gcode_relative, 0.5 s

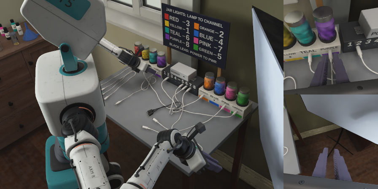R 471 -350 952, 65 0 -76, 0 -100 0, 17. L 479 455 840, 62 32 -71, 47 -88 0, 17. Base. Camera 120 -908 1801, 16 77 -62, 96 -27 -9

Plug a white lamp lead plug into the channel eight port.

T2 G91 G1 X-36.3 Y-15.6 Z15.4 A-18.2 B6.6 C18.6 S16.7
